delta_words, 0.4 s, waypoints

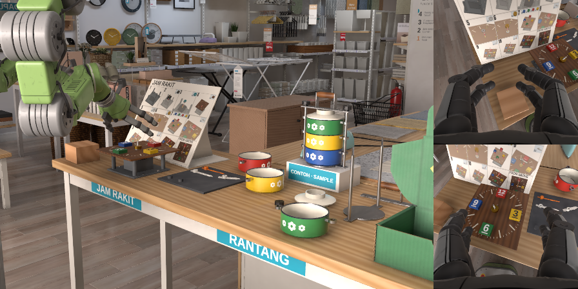R -263 295 1589, 35 64 68, 89 0 -45, 126, tips 18 -74 147, 18 74 147, -18 73 147, -18 -73 147. L -461 254 1851, 72 64 26, 34 0 -94, 40, tips 18 28 146, 18 -28 146, -18 -28 146, -18 28 146. Base. Camera 462, 0 22 98, 100 0 0

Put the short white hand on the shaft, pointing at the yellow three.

R right 12 down 4 away 2 tipnear 9 ccw 9 tipright 14 close 22t500514500i500485500m500486500r500515500 L right 0 open 1t500500500i500500500m500500500r500500500
